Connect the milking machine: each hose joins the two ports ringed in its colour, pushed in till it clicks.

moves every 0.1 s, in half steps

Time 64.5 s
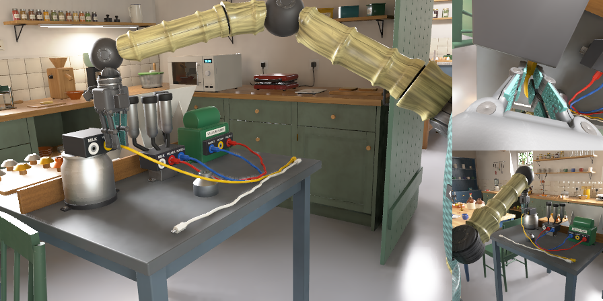C515 R425563525502600500559499580015e541485541

R492502506
R503502498502500506500e512488513
R506500495500500503500
R507500492
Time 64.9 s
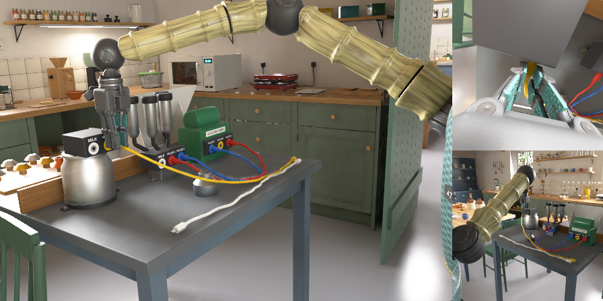C515 R425564525499600500559500581014e543483543

hold
hold
R504500495500500497518
R500500497
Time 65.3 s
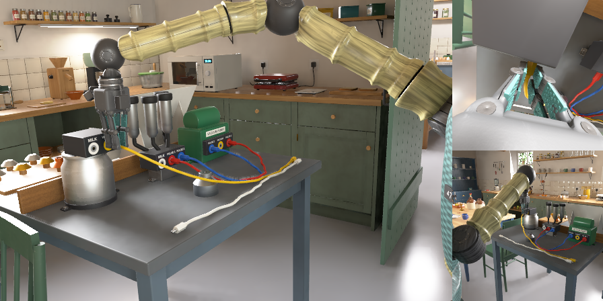C515 R425564525499600501559500581014e543483543

hold
R500500497
hold
hold
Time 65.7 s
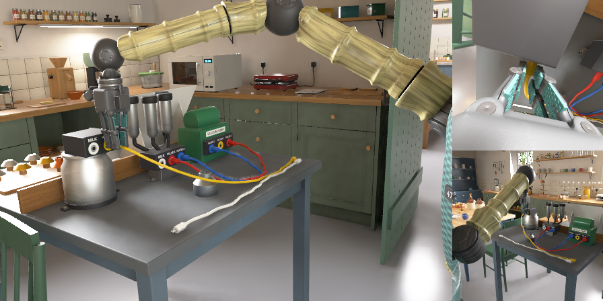C515 R425564525500600501559499581024e542483542

hold
R501498502
hold
hold
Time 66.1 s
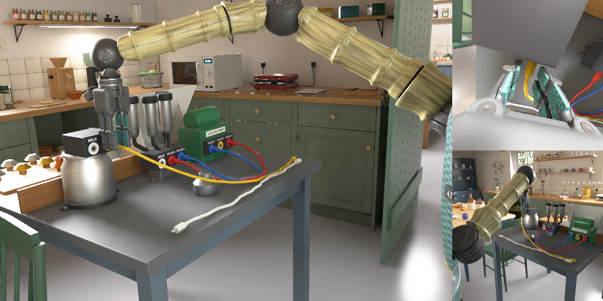C515 R425564525500600501559499581032e542484542

hold
R504486495
R511474492
R526460478
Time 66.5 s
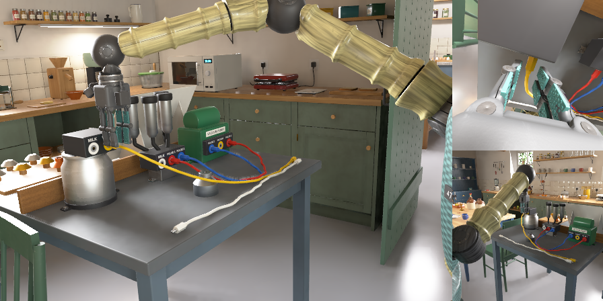C515 R426560524500600501559499581032e543482542

R542456466
R560468450
R572488439500496500512e547450513
R575510437500482500500e541464519
